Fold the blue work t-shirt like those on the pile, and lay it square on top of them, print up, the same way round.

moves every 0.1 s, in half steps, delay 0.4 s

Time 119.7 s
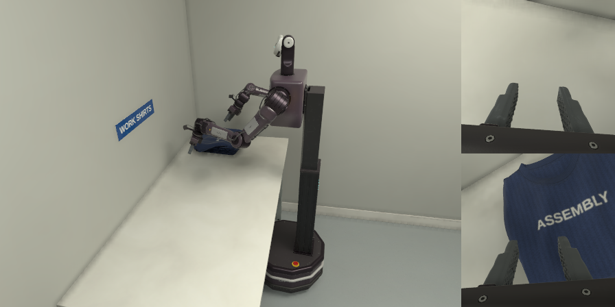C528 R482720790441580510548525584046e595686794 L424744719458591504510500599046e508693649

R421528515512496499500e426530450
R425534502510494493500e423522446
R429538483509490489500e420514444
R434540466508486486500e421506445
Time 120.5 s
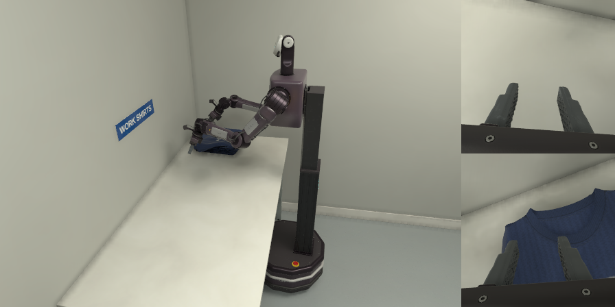C528 R446732798440578517542512590046e567700774 L424744719458591504510500599046e508693649

R467520426505478485500e445480460
R475514434501480487500e454480466
R482510442500482489500e462482472
R489506456501486492500e470484478
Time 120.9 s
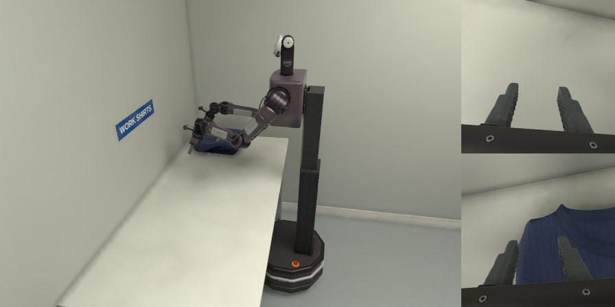C528 R434740785449585511528504596046e551699762 L424744719458591504510500599046e508693649

R494502469502490495500e478486486
R498502484
R501498494500498500500
hold
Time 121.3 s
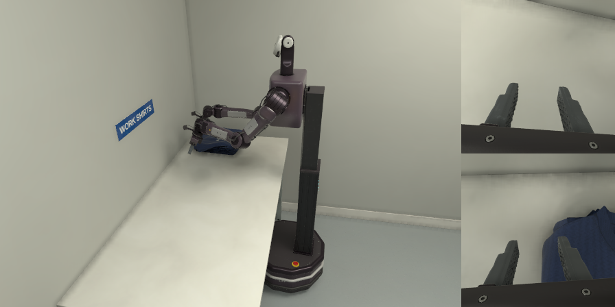C528 R428744772456590505513501599046e542696754 L424744719458591504510500599046e508693649

hold
R503498499
B501497498
B505488493
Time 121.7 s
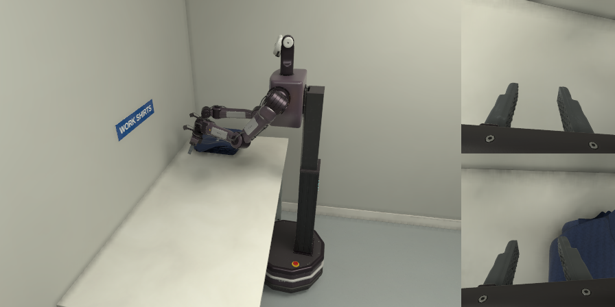C528 R428744769458591504510500600046e540695752 L424744719458591504510500599046e508693649

B510475485
B515463477
B518453470
B520448467
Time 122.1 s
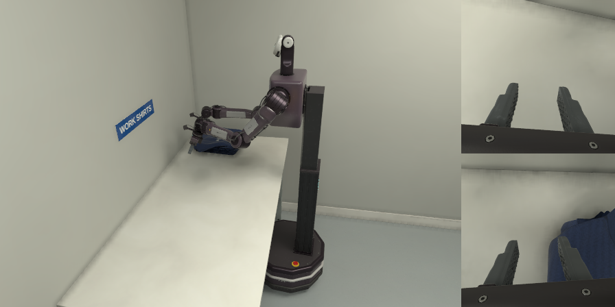C528 R428744770458591505510500599046e541695752 L424744720458591505511500599046e508693649

B520447467
B518451469
B515458474
B512469480
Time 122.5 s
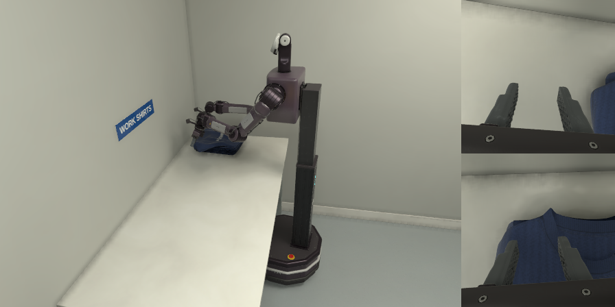C528 R434744801459591508518500598046e544695771 L426744751459591508518500598046e505693671

B507482488
hold
hold
hold
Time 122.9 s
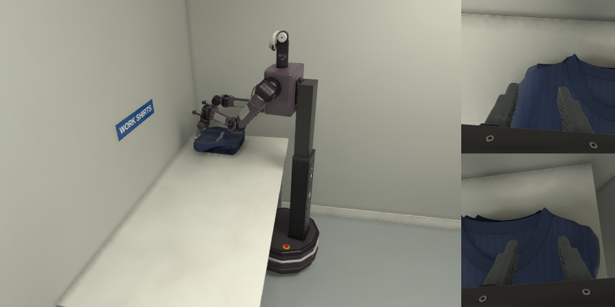C528 R444744836459591511526501596046e552695797 L432744788459591511527500596046e503693701

hold
hold
hold
hold
